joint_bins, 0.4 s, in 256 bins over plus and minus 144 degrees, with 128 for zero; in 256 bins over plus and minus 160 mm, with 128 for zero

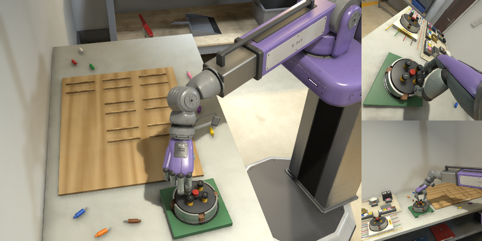R joints -14 84 105 30 -60 -55, 659 246 946, 1 0 -100, 50 86 0, 28, tips 15 26 122, 23 69 123, 7 69 122, -9 31 78, -18 32 70. Torso joints 705. Base. Camera 997 916 1847, -32 -67 -67, -90 43 0

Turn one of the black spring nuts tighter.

128 128 128 128 128 128 60 128 132 127 128 124 128 128 125 128 128 128 128 128 128 128 128 128 128 128
